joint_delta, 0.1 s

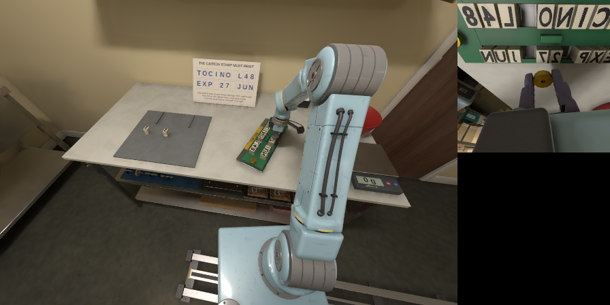R joints 9 32 3 105 -15 50 -87, 551 -57 900, 0 0 -100, 94 -35 0, 27. Torso joints 468. Base. Camera 16 182 1450, 63 -2 -78, -4 -100 0

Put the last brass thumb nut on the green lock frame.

R541557538387450567349473 B500500500
